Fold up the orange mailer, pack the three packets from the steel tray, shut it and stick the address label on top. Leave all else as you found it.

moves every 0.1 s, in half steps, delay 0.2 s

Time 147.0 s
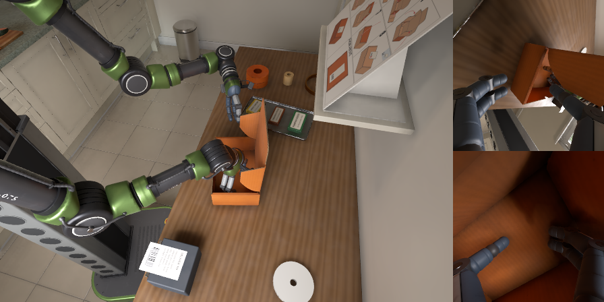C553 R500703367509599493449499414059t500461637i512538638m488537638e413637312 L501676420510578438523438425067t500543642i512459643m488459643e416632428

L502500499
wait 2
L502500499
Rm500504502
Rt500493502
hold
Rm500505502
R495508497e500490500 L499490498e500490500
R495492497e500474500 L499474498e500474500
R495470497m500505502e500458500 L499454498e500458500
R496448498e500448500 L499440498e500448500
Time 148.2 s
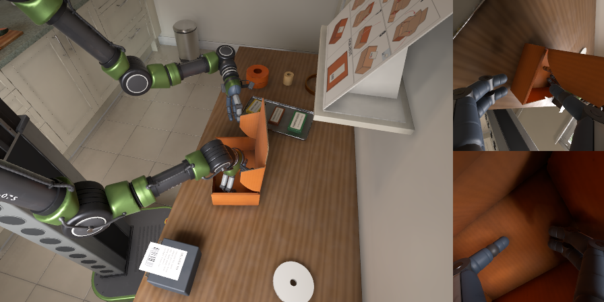C553 R500703367509599493449499414061t500460638i512538638m488538639e412637312 L501676420510578438523438425067t500543642i512459643m488459643e416631428

R496432498t500503499m500498499e500444500 L496432498e500444500
R496434498t500505498m500497498e501444502 L496436498e500444500
R498442497t500506498m500497498e503444500 L496442498e503444500
R499454498m500498499e505444503 L498456497e504444502
Re505458503 L500472497e504456502
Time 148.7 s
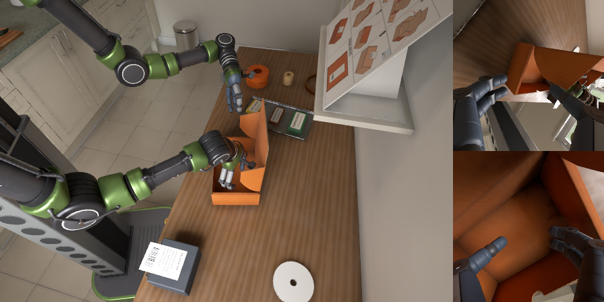C553 R500693367509599492449498414063t500458638i512538638m488539639e412627312 L502664420510578438523438425067t500543642i512459643m488459643e416622428

hold
L499496498
hold
hold
R481450492500498500500t500497504i500503504m500503504 L465500523508486504500
R464410480499494498500 L438506544515472509500i500500501m500499501
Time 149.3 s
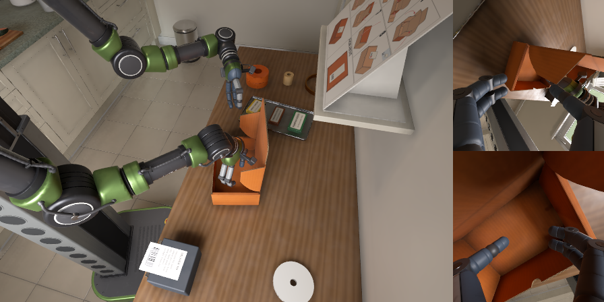C553 R500688367509599492449498414060t500461637i512538638m488538638e412620312 L502659420510578438523438425067t500543642i512459643m488459643e416614428

R442398446500484497500m500502503 L436510551525452516500
R428414409502474496500t500499502i500500502m500500502 L454512542532436521500t500501501i500499501
R429434378503470495500i500500501m500500501 L475514530537428524500
R440444363505472491500t500499502i500501502m500501502 L489518521538424526500t500501501i500499501m500500501
R464450355510482487500i500501501 L498518520538422526500t500500501i500500501
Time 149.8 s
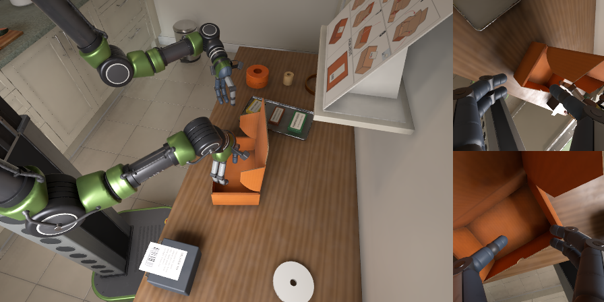C553 R493674360511599493455499411066t500458641i512541642m488541642e403622306 L493661428516586451544449426068t500543642i512458643m488458644e402620423

R485452352513494484500t500499502i500501502m500501502 L502520522540422525500t500500501i500500501m500499501
R502452348516506482500 L503518520540422525500i500500501
R511452349517514479500t500499502i500501502m500501502 L503518520540422525500t500501501m500499501
R516454350518516478500 L503518520540422525500
R519454350518518478500t500499501i500501501m500501501 L504518518539428523500
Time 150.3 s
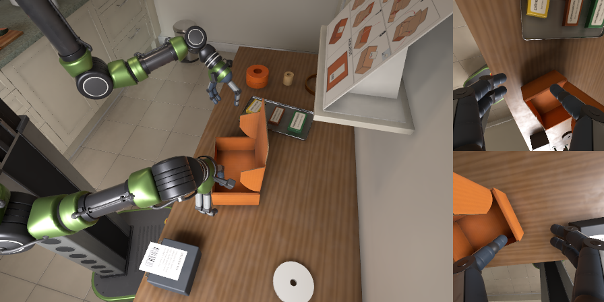C553 R486664331521598503465510407069t500456644i512543645m488543645e384622299 L493666433515598486586480453070t500544643i512457645m488457645e390622414

R519454347518518478500t500499501 L506510513530448515500
R520456354518518478500 L503504508
R514468395
hold
hold
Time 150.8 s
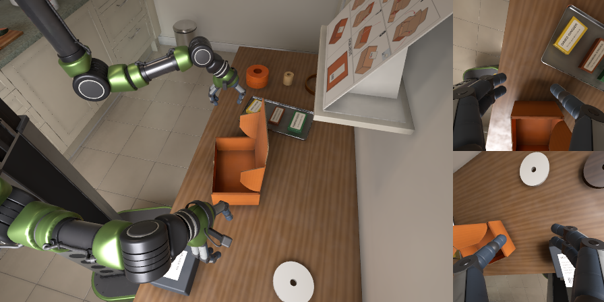C553 R491654300536592513458529414072t500455646i512544646m488544646e382622304 L493669437501599513600500493071t500545644i512457645m488456645e391622413

hold
R499498498
hold
hold
hold
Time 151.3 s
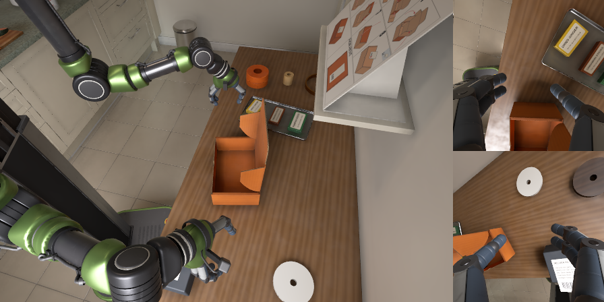C553 R491652293540591514456532416072t500455646i512544646m488544646e383622304 L493669438501599514600500494071t500545644i512457645m488456645e391622412

R496500498 L496498501
hold
hold
R497498500 L497498500
hold
hold
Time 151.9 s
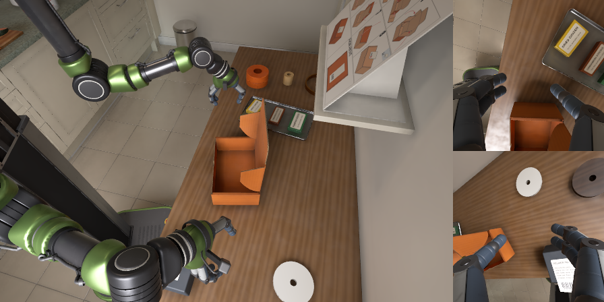C553 R491652293540591514456532416072t500455646i512544646m488544646e383622304 L493669438501599514600500494071t500545644i512457645m488456645e391622412

B501503497
B502511491
B505522481
B507533471
R499496511499500498500 B510543463
R499496511 B512551457
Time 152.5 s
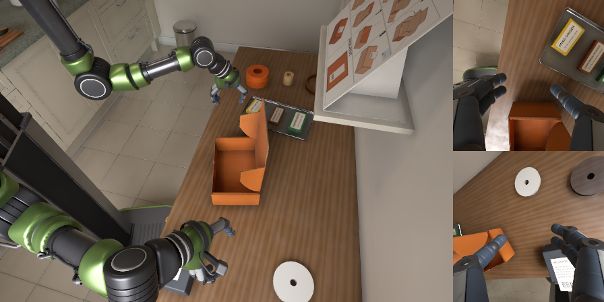C553 R490652293540591513454533418072t500455646i512544646m488544646e383622309 L496669437501599514600500491071t500545644i512457645m488456645e393622416

B514557453
B514559450
B514558449
B514556451
B513552455
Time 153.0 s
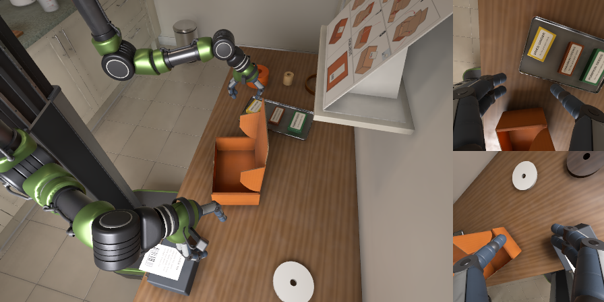C553 R484651304542590506441532426072t500455646i512544646m488544646e380622335 L513669445503599513597500475071t500545644i512457645m488456645e409622440

B511545461
B508536469
B506527477
B503516487
hold
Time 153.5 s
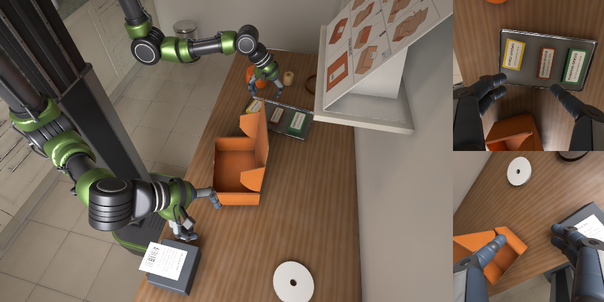C553 R479652313542591499430532437072t500455646i512544646m488544646e382622361 L532670448505599512591500460071t500545644i512457645m488456645e427622459

hold
hold
hold
hold
hold
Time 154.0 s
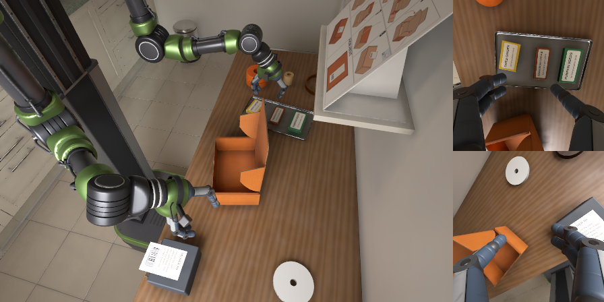C553 R478652313543590498428533438072t500455646i512544646m488544646e382622364 L533669447506599513590500457071t500545644i512457645m488456645e429622462

Li500499501
Lt500507502i500493502m500493502
Lt500514503i500483503m500486503
Lt500525502i500479502m500476502
Lt500523499i500480500m500477499
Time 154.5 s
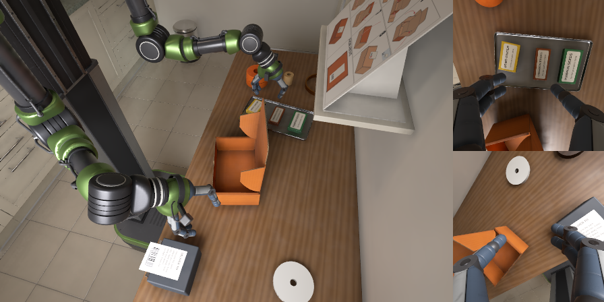C553 R479652314542591498428532438072t500455646i512544646m488544646e382622364 L534669448506599512590500457074t500546645i512455646m488455646e429622462

Lt500516498i500484498m500484498
hold
hold
hold
L509504498t500498500i500501500m500501500
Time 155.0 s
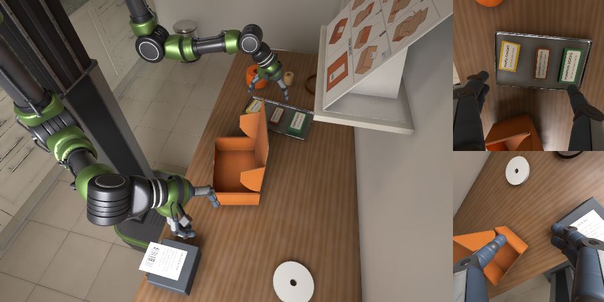C553 R478652314543590498428532438072t500455646i512544646m488544646e382622364 L534669447506599513590500457126t500575645i512427647m488427647e429622462

L519510495t500492503i500506502m500506502
L528516493t500496500i500503500m500503500
L532518492t500496500i500504500m500504500
L532518492t500498499i500503499m500503499
L532518492t500493499i500507499m500507499
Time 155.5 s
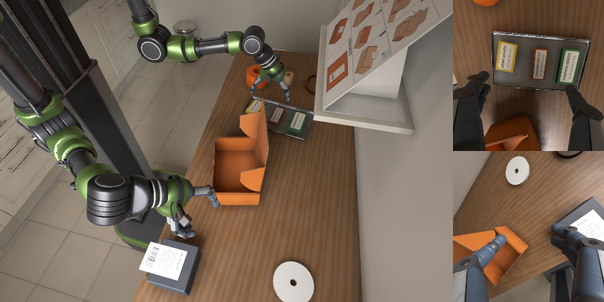C553 R478652314543590498428532438072t500455646i512544646m488544646e382622364 L536671447506599513590500457123t500570647i512430648m488430648e432622461

L532516492t500497501i500502501m500502501
L532518492t500487502i500509502m500509502
L533516494t500496500i500504500m500504500
L532518492t500494499i500509499m500509499
L532516492t500494498i500507498m500508498
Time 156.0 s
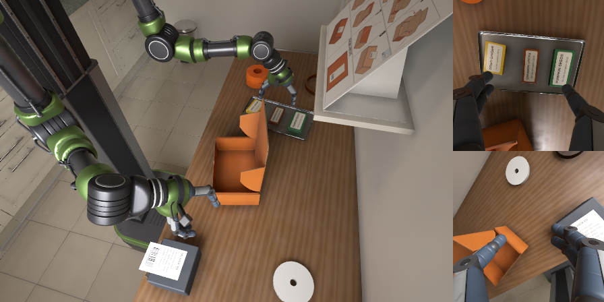C553 R478652314543590498428532438072t500455646i512544646m488544646e382622364 L543675445506599513591500457110t500563647i512436648m488436648e439621460

L532518492500498500500t500497500i500501500m500501500
L532518492t500484500i500510501m500510501
L535518493t500496500i500507500m500505500
L537518491t500497499i500510499m500510499
L545520490t500497499i500502499m500502499
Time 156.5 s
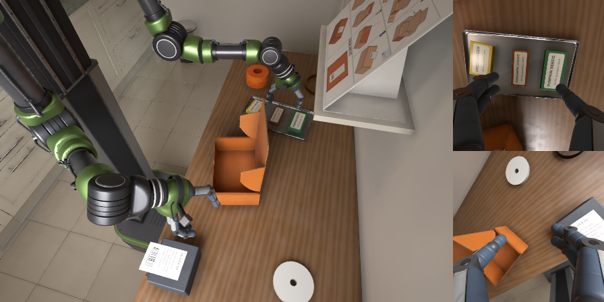C553 R478652314543590498428532438072t500455646i512544646m488544646e382622364 L551679443505599513591501458090t500552646i512446647m488446647e446619459

L562528484499500498500t500496500i500504500m500504500
L575532482t500498500
L559526484t500490500i500510500m500510500
Lt500497500i500502500m500502500
L510502497t500501500
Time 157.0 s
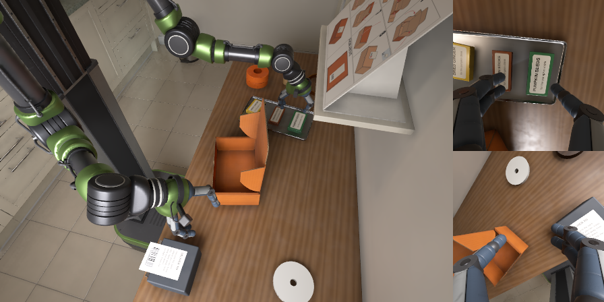C553 R478652314543590498428532438072t500455646i512544646m488544646e382622364 L562684441505599513591500458073t500545646i512455647m488455647e459614456

L500498500t500504500i500497500
hold
hold
L501536502
L504570502502498499500
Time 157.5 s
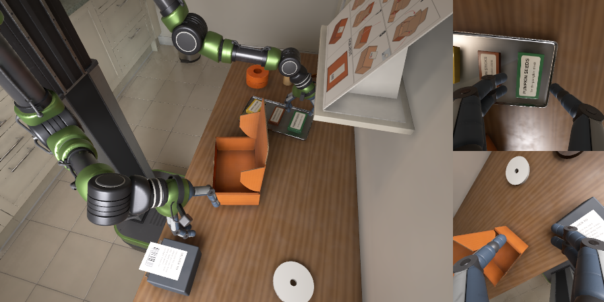C553 R478652314543590498428532438072t500455646i512544646m488544646e382622365 L566686439506599512591500458070t500544646i512458647m488457647e464612455

L502584503
L498570501
L498542501
hold
hold
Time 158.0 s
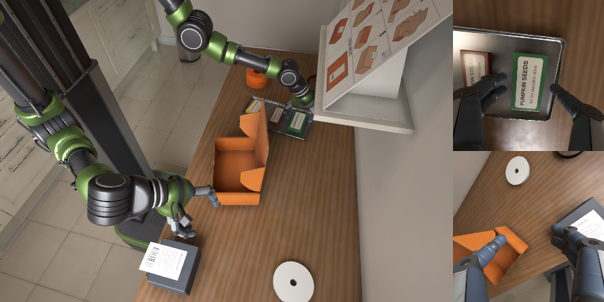C553 R479652314542591498428532438072t500455646i512544646m488544646e382622364 L567698440506599513591500459070t500544646i512457647m488457647e469608454

Lt500496500i500504500m500504500
Lt500488500i500512500m500512500
Lt500488500
Lt500498500i500502500m500502500
Lt500495499i500503499m500503499
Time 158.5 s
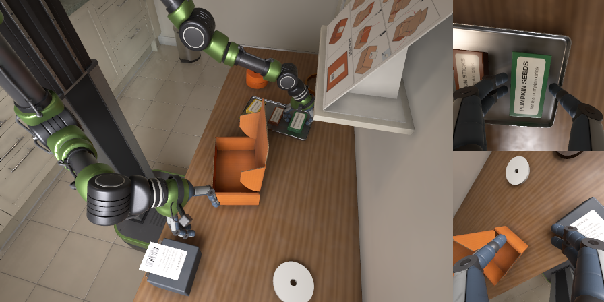C553 R478652314543590498428532438072t500455646i512544646m488544646e382622365 L567701440506599513591500459062t500540646i512461647m488461647e471607454

Lt500491498i500506499m500506499
Lt500489498i500508499m500508499
Lt500488498i500510499m500510499
hold
Li500510498
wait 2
L497460500
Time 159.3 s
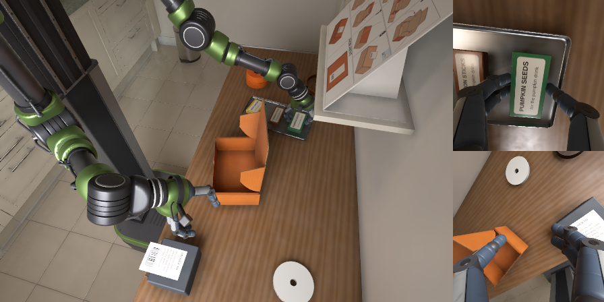C553 R478652314543590498428532438072t500455646i512544646m488544646e382622364 L567701440506599513591500459053t500535645i512466647m488465647e471607454

L492424499500502500500
L458408495500510500500
L416414487500518500500
L373434481500526500500
L347448478500532500500
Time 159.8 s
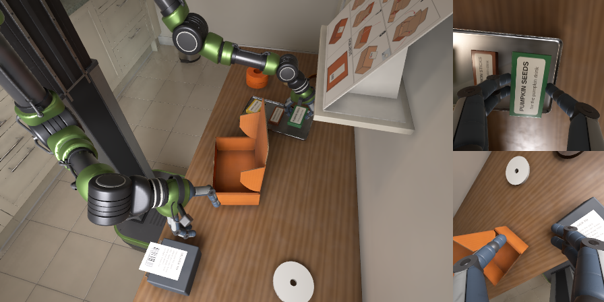C553 R479652314542591498428532438072t500455646i512544646m488544646e382622365 L564690439507599513590500457053t500535645i512466647m488465647e464611455

L335458478501536502500
L331464476500538503500
L329466474500538503500
L331468473498538501500
L331466473498538501500
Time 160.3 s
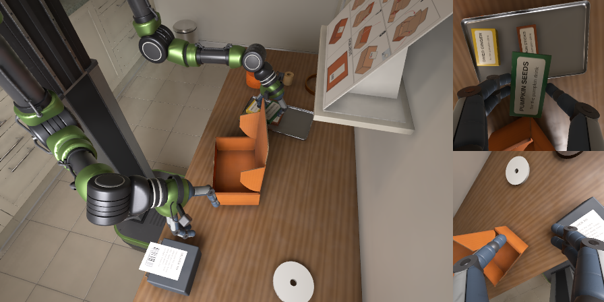C553 R478652314543590498428532438072t500455646i512544646m488544646e382622364 L533680434509599511578500437053t500535645i512466647m488465647e433622460

L333466469498540501500
L334468458500542503500
L344470442501546502500
L376476412500550503500
L416484381498554501500
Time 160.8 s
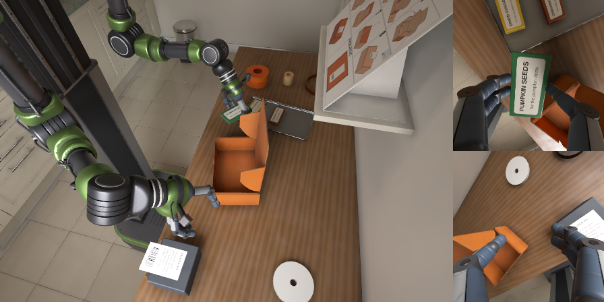C553 R478652314543590498428532438072t500455646i512544646m488544646e382622364 L499673427512599508557500418053t500535645i512466647m488465647e404621469

L465494359498548501500
L503504349498540501500
L533512352500526503500
L551518355498516501500
L560520363
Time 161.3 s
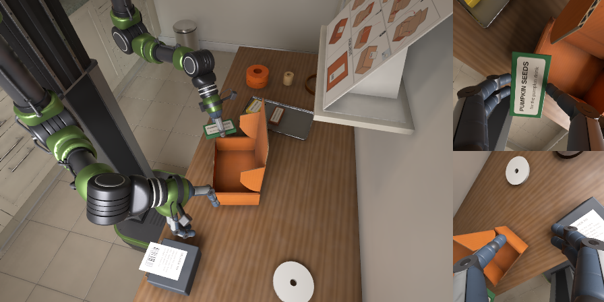C553 R478652314543590498428532438072t500455646i512544646m488544646e382622364 L487671402514599504527500404053t500535645i512466647m488465647e407621474

L562520375
L543514412
L524506453
hold
hold
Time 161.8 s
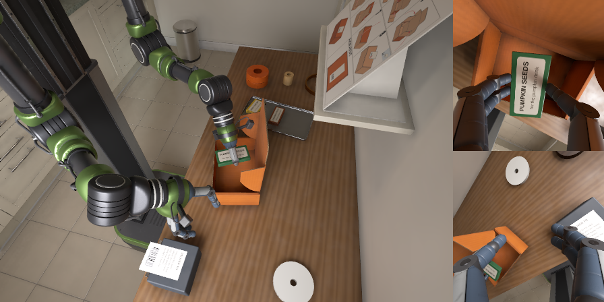C553 R478652313542591498428532438072t500455646i512544646m488544646e382622364 L498675377513599504523501403053t500535645i512466647m488465647e427622456

hold
hold
L502534503
L502568503500498500500
L505592503
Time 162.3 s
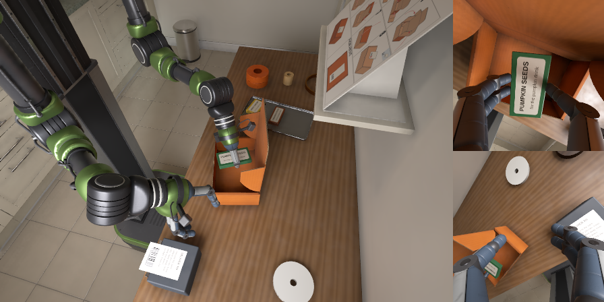C553 R478652314543590498428532438072t500455646i512544646m488544646e382622364 L499675376513599503523500403053t500535645i512466647m488465647e428622454

L505598503
L504590505499498498500
L502578503499498498500
L500558503
L500540503t500492499i500507499m500507499
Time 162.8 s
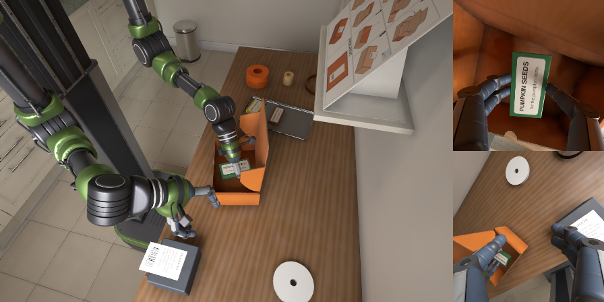C553 R478652314543590498428532438072t500455646i512544646m488544646e382622364 L500694376513599503524500403053t500535645i512466647m488465647e430622453

L498522501t500497500i500502500m500502500
L498510501t500501500i500499500m500499500
Lt500502500i500498500m500498500
Lt500503500i500497500m500497500
Lt500504500i500496500m500496500
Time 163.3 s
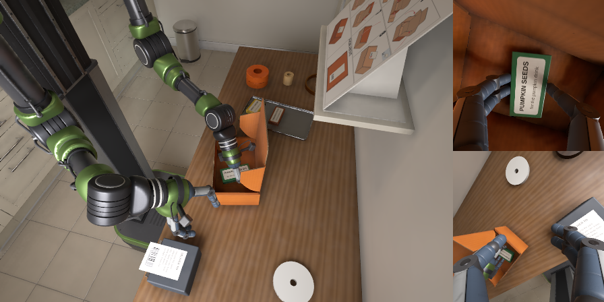C553 R478652314543590498428532438072t500455646i512544646m488544646e382622364 L500701376514599503524500403056t500537645i512464647m488464647e431621452

Lt500507500i500493500m500493500
hold
hold
Lt500501500
hold
hold
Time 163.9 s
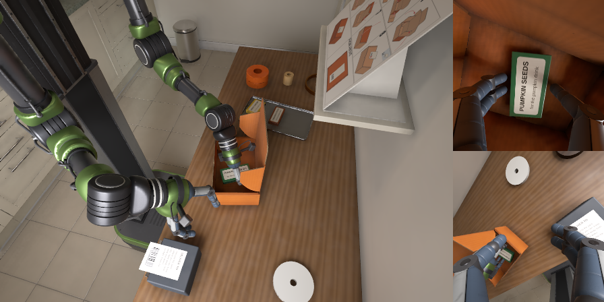C553 R478652314543590498428532438072t500455646i512544646m488544646e382622364 L500701376514599503524500403071t500544645i512457647m488457647e431621452

L496452501
L494404502
L488368507
L479362522
L461386557
L443416596t500501500
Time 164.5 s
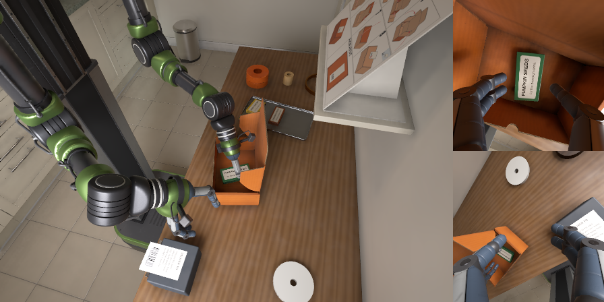C553 R478652314543590498428532438072t500455646i512544646m488544646e382622364 L499686377514599503524499403071t500544645i512457647m488457647e429622454

L432446630501502502500
L434466649501506502500t500502500i500498500m500498500
L451480661501516502500
L475492665501524502500t500504500i500496500m500496500
L508504659503532500500t500503500
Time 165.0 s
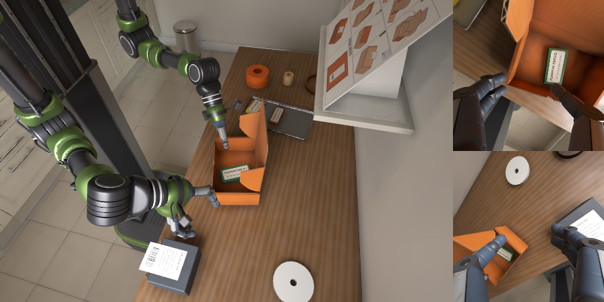C553 R478652314543590498428532438072t500455646i512544646m488544646e382622364 L488671399514599502522499402073t500546645i512456647m488456647e414622469

L537516650502536499500t500504500i500496500m500496500
L562524637502538499500i500497500
L580532628500538500500t500504500i500496500m500496500
L593536618500538500500
L598538611500536500500t500504500i500496500m500496500
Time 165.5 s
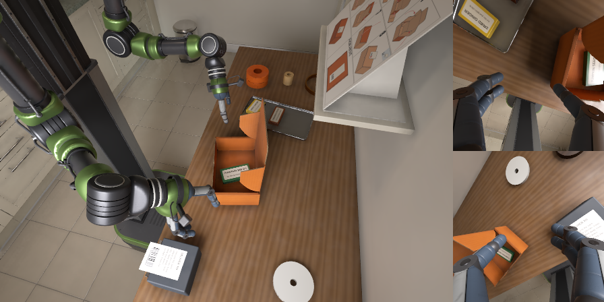C553 R478652314543590498428532438072t500455646i512544646m488544646e382622364 L493673430514599500499500400082t500550646i512451647m488451647e401621469

L600538607500536500500
L600538604502534499500t500504500i500496500m500496500
L599536603502534499500
L593534595502532499500
L565522569501524502500
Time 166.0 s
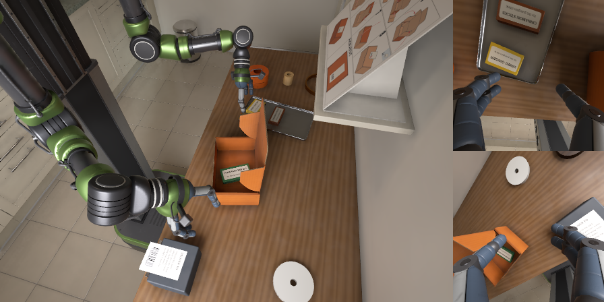C553 R478652314543590498428532438072t500455646i512544646m488544646e382622364 L514681452514599496473500404092t500555646i512446647m488446647e422623464

L534510537
hold
L500500503
hold
hold
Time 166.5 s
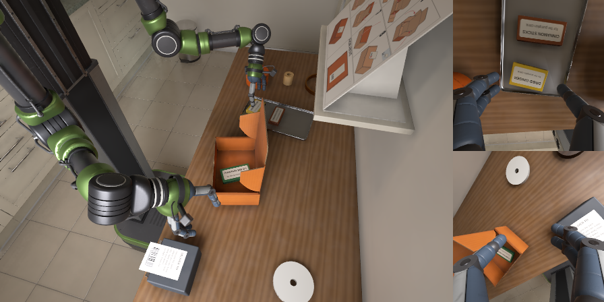C553 R479652314542591498428532438072t500455646i512544646m488544646e382622364 L524685463512599494461499408094t500556646i512445647m488445647e440621467

L498528497500514497500t500502500i500498500m500498500
L496558495500526497500
L495570494500528497500i500498500
L495564497500520500500
L498550497
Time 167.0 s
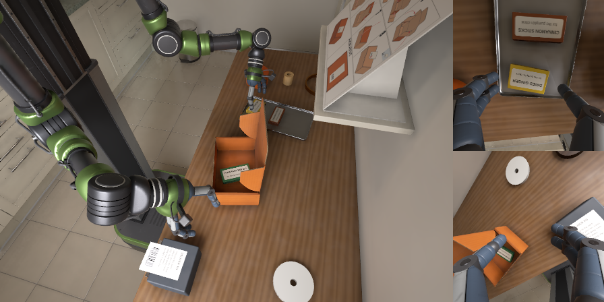C553 R478652314543590498428532438072t500455646i512544646m488544646e382622364 L524691462513599494453500412097t500558646i512444647m488444647e441620467

L496540498
L496526498
hold
hold
Lt500496500i500503500m500502500
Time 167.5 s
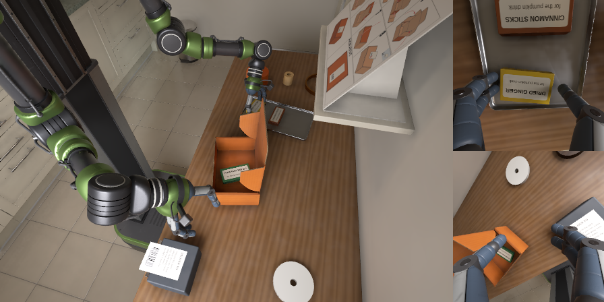C553 R478652314543590498428532438072t500455646i512544646m488544646e382622364 L524700462512599493448500415098t500558646i512443647m488444647e445619468

Lt500488500i500511500m500510500
Li500511500
Lt500496500i500504500m500509500
Lm500499500
Lt500495500i500503500m500502500
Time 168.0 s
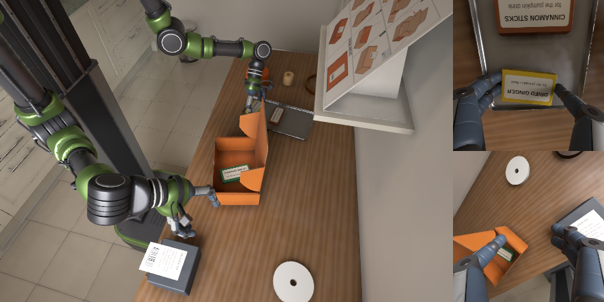C553 R478652314542591498428532438072t500455646i512544646m488544646e382622364 L524701462512599493448500415083t500550646i512451647m488451647e445619468

Lt500489500i500507500m500505500
Lt500487500i500509500m500508500
hold
Li500511500m500510500
Lt500489499
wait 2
L498460501
L493422495
L466404473502488499500
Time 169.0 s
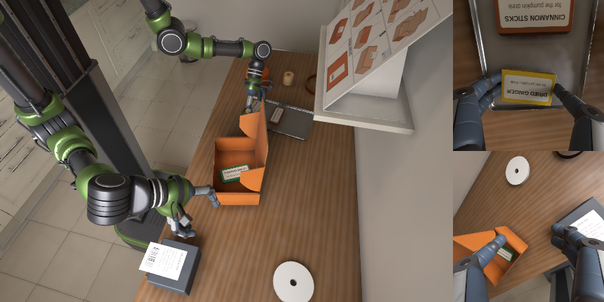C553 R478652314542590498428532438072t500455646i512544646m488544646e382622364 L524701462512599493448500415079t500547645i512451647m488451647e445619468

L434408445500476500500
L403422419500464500500
L383432401500456500500
L373442391500452500500
L374446386497450500500
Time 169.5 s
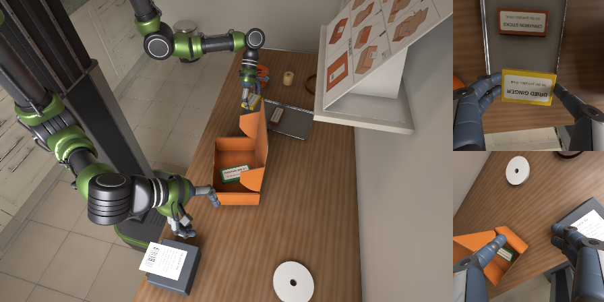C553 R478652314542591498428532438072t500455646i512544646m488544646e382622364 L516685455513599495457501410079t500547645i512451647m488451647e430622465

L382450379497448500500
L393454371497448500500
L416464358497448500500
L442474347497450500500
L480488340496456498500
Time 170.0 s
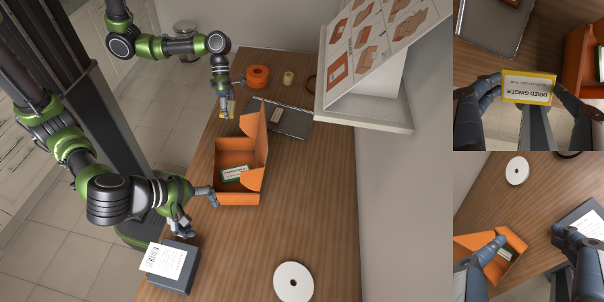C553 R478652314543590498428532438072t500455646i512544646m488544646e382622364 L492674431514599501492502400079t500547645i512451647m488451647e401621468

L512500338494464499500
L540510344496476498500
L557518353497486500500
L566520361
L566520374
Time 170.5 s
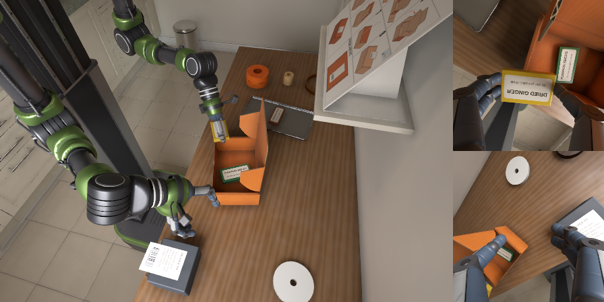C553 R478652314542590498428532438072t500455646i512544646m488544646e382622364 L488671399514599504521501402079t500547645i512451647m488451647e411622471

L547514412
hold
hold
hold
L498498501
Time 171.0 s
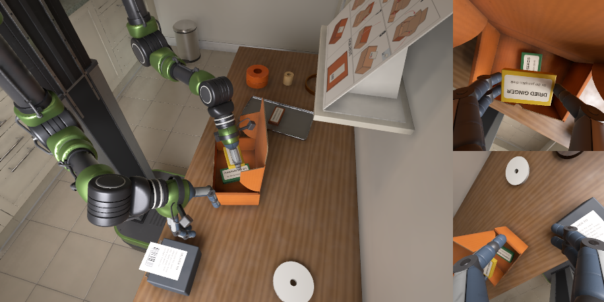C553 R478652313542591498428532438072t500455646i512544646m488544646e382622364 L499675376513599504524501403079t500547645i512451647m488451647e428622454

hold
L501520502
L503560500
L504592502497498500500
L504604502
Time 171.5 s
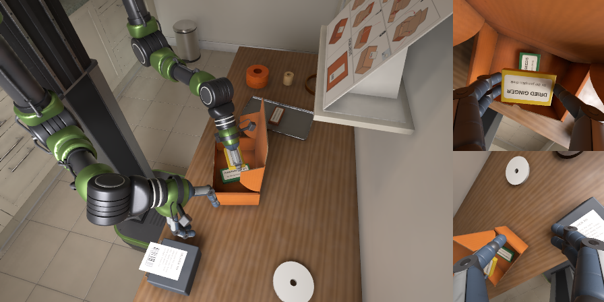C553 R478652314543590498428532438072t500455646i512544646m488544646e382622364 L499676376514599504524501403079t500547645i512451647m488451647e428622454

L502592503
L500568503
L500542503500500500500t500495500i500505500m500505500
Lt500501500i500500501m500500501
Lt500501500i500498500m500498500
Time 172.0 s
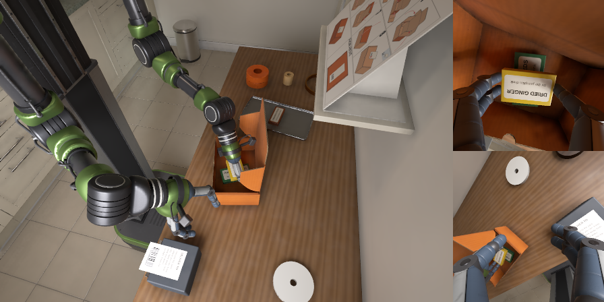C553 R478652314543590498428532438072t500455646i512544646m488544646e382622364 L500694376514599503525500403079t500547645i512451647m488451647e430622453

Lt500502500i500497500m500497500
Lt500503500i500497500m500496500
Lt500510500i500493500m500493500
L498500501t500509500i500495500
Lt500506500m500497499
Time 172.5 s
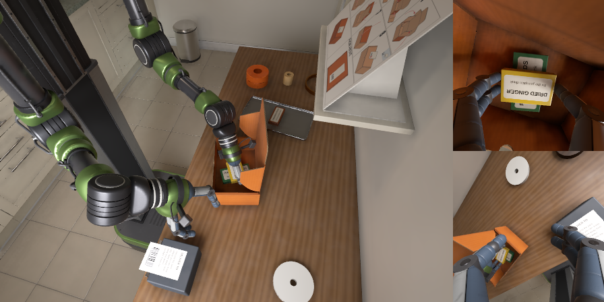C553 R478652314543590498428532438072t500455646i512544646m488544646e382622364 L501697376513599503525500403086t500550645i512448647m488447647e430622452

hold
hold
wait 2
L494452502
L491408505
L480376516
